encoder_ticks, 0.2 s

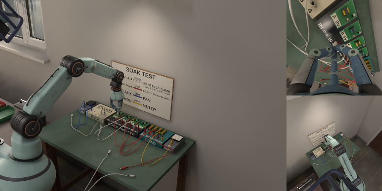R joints 7 38 74 2 56 53, 594 -70 139, 5 1 -100, 48 -88 2, 1, tips 0 -6 146, 10 6 148, -7 4 146. Torso joints 262. Base. Camera -757 -1201 1131, 74 51 -45, 58 -81 3
2128,2483,2892,2076,2687,2649,1,0,-6,146,10,6,148,-7,4,146,262,0,0,2048

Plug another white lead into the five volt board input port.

2122,2518,2865,2060,2700,2656,0,0,-1,143,0,1,143,5,3,141,262,0,0,2048
